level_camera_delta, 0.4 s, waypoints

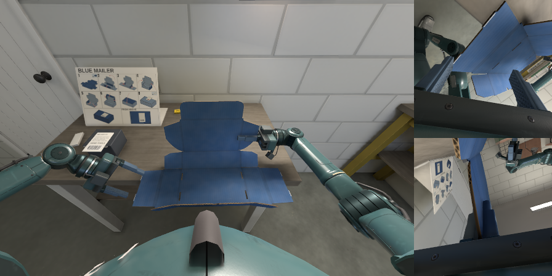R 131 390 425, -100 -1 0, 0 -13 -99, 2. L -256 457 262, 72 70 1, 60 -63 49, 88. Base. Head 0 43. Camera 1351, 0 68 73, 100 0 0

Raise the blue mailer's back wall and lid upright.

R500502501501500497498 L533495506525557515500 B500500500 E500500
